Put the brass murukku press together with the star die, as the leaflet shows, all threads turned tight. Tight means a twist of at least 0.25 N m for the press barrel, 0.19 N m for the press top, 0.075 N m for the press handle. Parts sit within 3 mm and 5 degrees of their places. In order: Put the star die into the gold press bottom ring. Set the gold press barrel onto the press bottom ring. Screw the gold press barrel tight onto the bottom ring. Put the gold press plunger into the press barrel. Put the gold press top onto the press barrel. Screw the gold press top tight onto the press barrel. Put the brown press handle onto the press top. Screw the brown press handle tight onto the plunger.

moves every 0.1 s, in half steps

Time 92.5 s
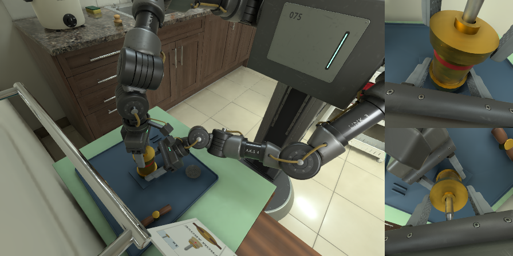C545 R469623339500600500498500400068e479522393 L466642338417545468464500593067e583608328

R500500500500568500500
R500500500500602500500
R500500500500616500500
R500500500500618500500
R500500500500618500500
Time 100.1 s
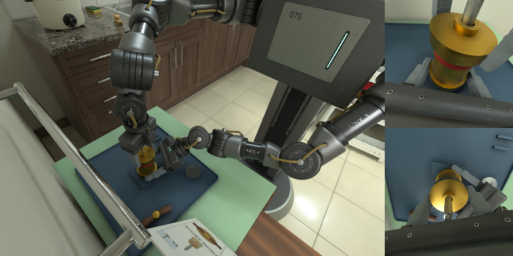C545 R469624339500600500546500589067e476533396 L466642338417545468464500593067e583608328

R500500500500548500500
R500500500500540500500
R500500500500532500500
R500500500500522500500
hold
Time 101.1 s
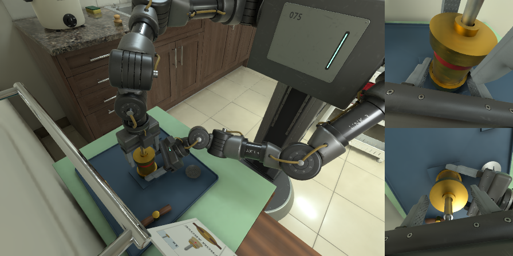C545 R469624339500600500571500571082e475535396 L466642338417545468464500593067e583608328

R500496500500500502500
R498480500498492504500e500472504
R498460498496484506500e499448510
R498440498493476510500
R500432494493468514500
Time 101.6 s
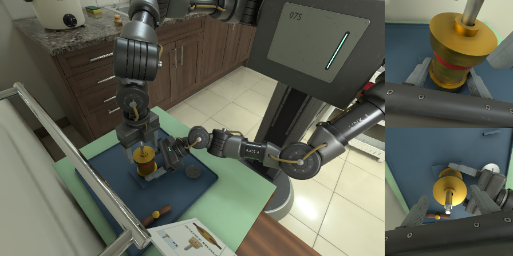C545 R469617339496600497564505577082e475527398 L466642338417545468464500593067e583608328

R506430472493458520500
R517438445493450524493
R529460417495450524500
R535482402497452524481
R538498396497454526500
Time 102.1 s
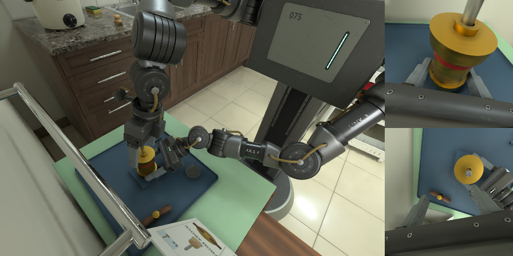C545 R473605324481597487527518595082e482517391 L466642338417545468464500593067e583608328

R540504396498452528469e570496422
R535520404500450530500
R529538415502448534473
R519564441502452534500
R508576468502456530500e516560473
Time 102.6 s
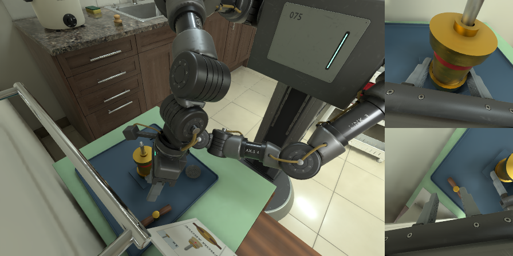C545 R481612302464590476480517596042e498522373 L466642338417545468464500593067e582608328

R501580488503464526500e495576490
R496576498505470524500e494570496
R498568500505476520500e500558496
R500560500503478518497e500550494
R498552500503482516497e500550500
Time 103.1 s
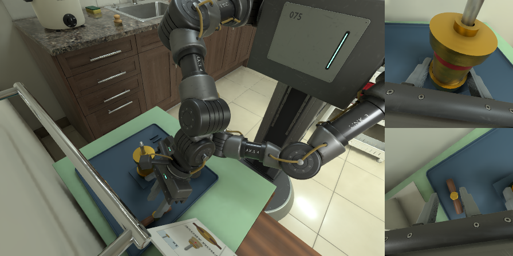C545 R481630301454583469453507588042e498537371 L466642338417545468464500593067e583608328

R496542500503484514500e498544502
R498534500503488512500e496540504
R500528500501490510500e500532502
R500516500e502518500
Re498506502
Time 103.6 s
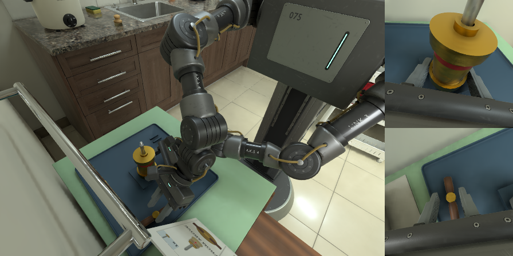C545 R481638301449579465444500583039e498546371 L466642338417545468464500593067e583608328

hold
hold
hold
R500512500502500500500
R500522500502498500500
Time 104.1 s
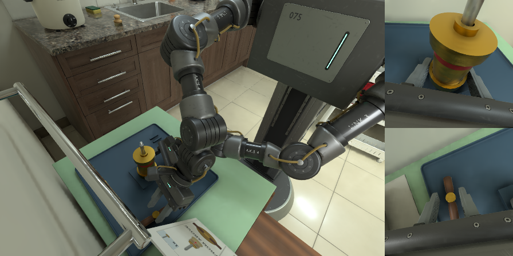C545 R481639301449579466444500583039e498547371 L466642338417545468464500593067e583608328

R500528500
R498524500
R500520500
R500516500
hold
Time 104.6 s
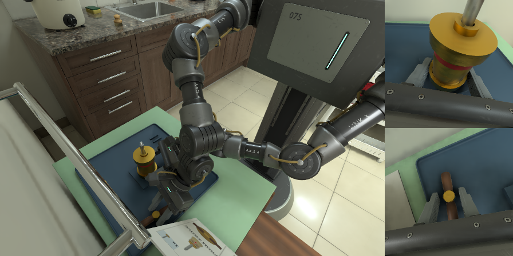C545 R481644301450579466443500582039e499551371 L466642338417545468464500593067e583608328

hold
hold
R500500500500500500461 L500500500500500500517
hold
hold
hold
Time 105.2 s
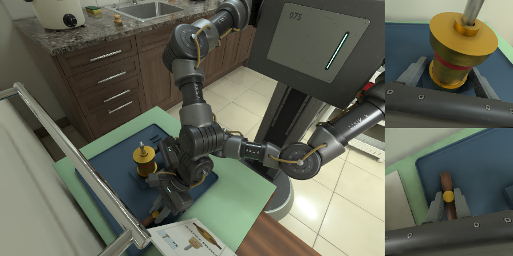C545 R481645301450579466443500582021e499552371 L466642338417545468464500593084e583608328

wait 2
R502496500
R502480500
R500458500
R500438500
R500426502
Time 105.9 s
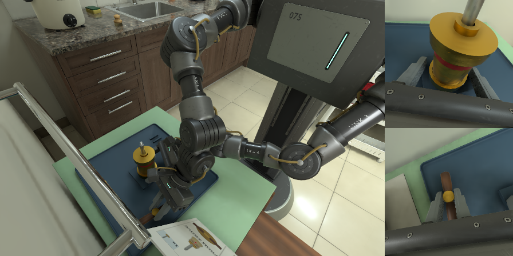C545 R481640300450579465443500582021e498546372 L466642338417545468464500593084e583608328

R498412506
R495404514
R488404535500496500500
R481412557500494500500
R474430575500492500500
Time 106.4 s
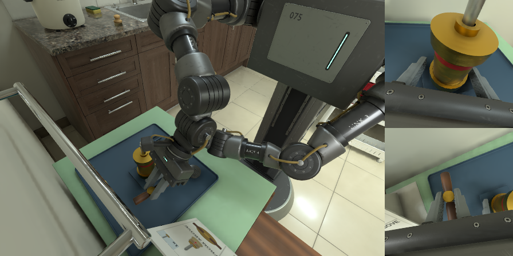C545 R479615307450579464441500581021e489529379 L466642338417545468464500593084e583608328

R471444583500492498500 L500496502
R471456583500492498500 L502480500498500508500
R476460577502492500500 L502458500493500518500
R478464571502492500500 L502440500491500526500
R480466565500492500500 L502432500488500527500
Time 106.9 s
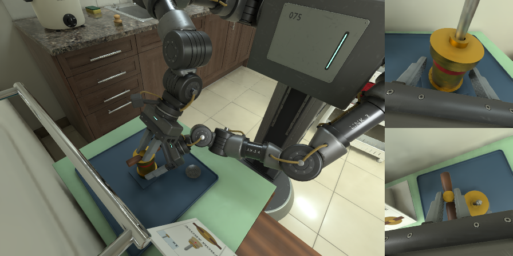C545 R472603326453579461435500576021e476518399 L467635339413535466464500593084e583607326

R481472557500494500500 L504432500488500527500
R483478549500496500500 L504434500490500528500
R488496537500496500500e486490537 L504442500493500524500
R490512528 L502450500493500520500
R495522516 L502458502493500518500
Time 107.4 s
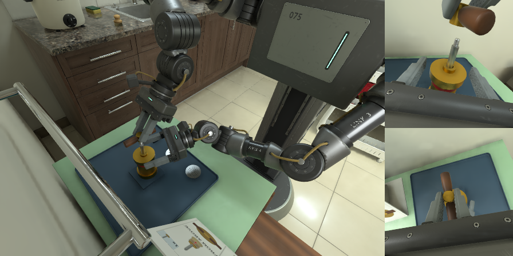C545 R469600338455579458432500574021e471515412 L468619339407514465464500593084e582605323

R498522506 L502468502493500514500
L502482500
R500504500
L500498500500500502500
L500500500500500502460
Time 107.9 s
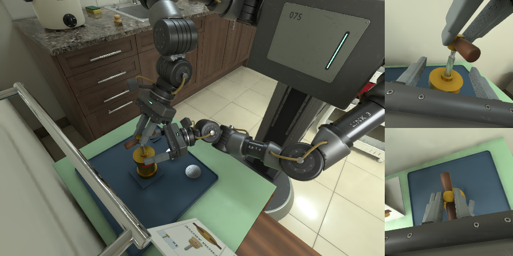C545 R468603338455579458432500574021e470517412 L468615339407507464464500593084e581605323

L500500502500500500460
L500500500500500500460
L500500500500500500460
L502500500500500500460
L502500500500500500460
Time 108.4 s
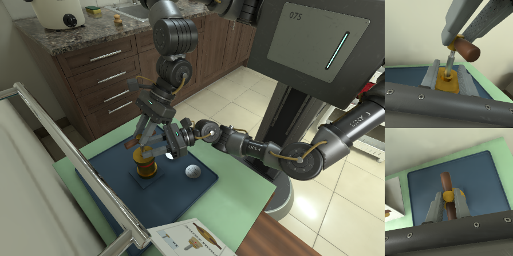C545 R468603338455579458432500574021e470517412 L468615339407506464464500593035e581605323

L500500500500500500472
hold
L500500500
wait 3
R500500500
R500502500
R500506502
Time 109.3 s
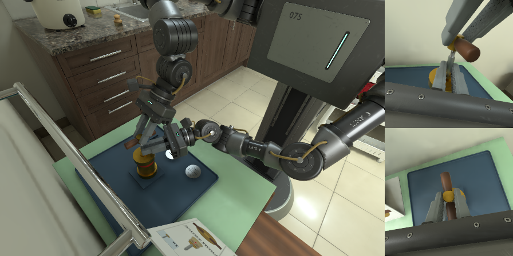C545 R468603338455579458432500574021e470518412 L468615339407506465464500593011e581605323

R500508502
R500508500
R500508500
R500508500
R500506500
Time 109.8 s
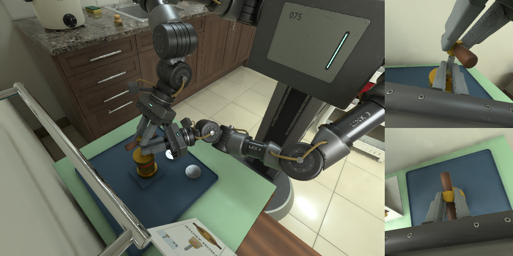C545 R468605339455579458432500574021e470519412 L468615339407506465464500593011e581605323

hold
hold
R502502500500500500540
R500502500500500500540
R500502500500500500540
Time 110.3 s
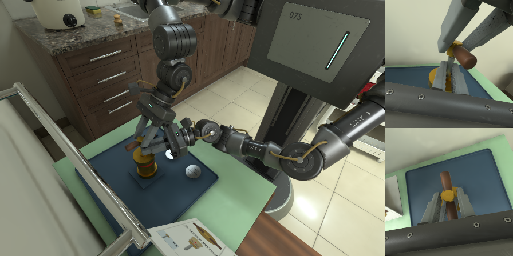C545 R468606339455579458432500574031e470520412 L468615339407506465464500593011e581605323

R500500498500500500540
R500498500500500500540
R500498500500500500540
R500500500500500500540
R500500500500500500530
